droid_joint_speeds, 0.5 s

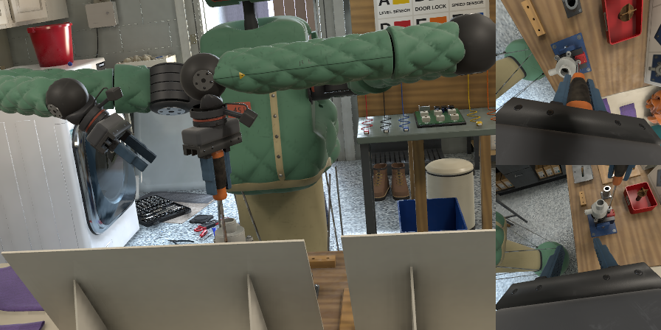R joints 118 72 -112 133 -53 51 139, 552 -191 243, 0 71 -71, 100 0 0, 55. L joints 102 30 -92 110 101 -90 136, 682 -11 216, 0 0 -100, 83 -56 0, 29. Torso joints 631. Camera 1869 259 584, -95 -17 -27, -14 98 -12

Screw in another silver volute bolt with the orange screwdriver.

[0.00, 0.00, 0.00, 0.00, 0.00, 0.00, 0.00, 0.50, -0.09, 0.00, 0.11, 0.00, -0.07, -0.08, -2.05, 1.00, -0.001]
